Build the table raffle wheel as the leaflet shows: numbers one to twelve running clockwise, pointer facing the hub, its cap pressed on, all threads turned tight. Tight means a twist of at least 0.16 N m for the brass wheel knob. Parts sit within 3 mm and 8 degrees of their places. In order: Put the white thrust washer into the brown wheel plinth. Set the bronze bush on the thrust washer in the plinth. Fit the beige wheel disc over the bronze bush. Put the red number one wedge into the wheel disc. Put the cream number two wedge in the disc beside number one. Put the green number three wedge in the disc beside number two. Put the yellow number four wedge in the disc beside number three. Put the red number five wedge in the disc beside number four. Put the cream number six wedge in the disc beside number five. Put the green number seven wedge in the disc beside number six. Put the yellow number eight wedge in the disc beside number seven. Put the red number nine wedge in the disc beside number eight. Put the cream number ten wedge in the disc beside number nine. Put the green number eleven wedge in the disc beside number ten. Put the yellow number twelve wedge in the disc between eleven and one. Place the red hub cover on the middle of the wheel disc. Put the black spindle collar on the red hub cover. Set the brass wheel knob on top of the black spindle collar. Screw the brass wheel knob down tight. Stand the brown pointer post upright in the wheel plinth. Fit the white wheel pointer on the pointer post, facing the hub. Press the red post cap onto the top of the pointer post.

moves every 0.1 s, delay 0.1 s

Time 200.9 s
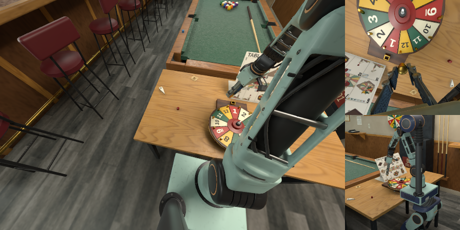C559 R582626356492598519410501455031e544508288

R507498444498485500500
R508499447498485500500
R508501455499486500500
R507504465499487500500
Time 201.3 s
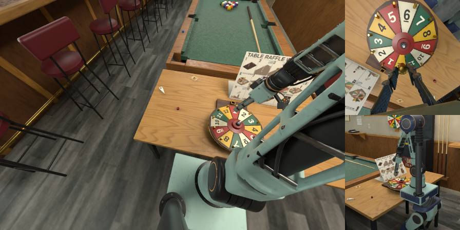C559 R584625332488598516423501436031e545503272

R505507478499490500500
R503507490499494500500
R501504497499497500500
hold
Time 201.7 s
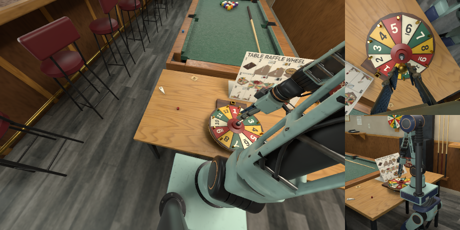C559 R585628324486598514432500427030e546503269

R500500500
hold
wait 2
R503501495
R506503491
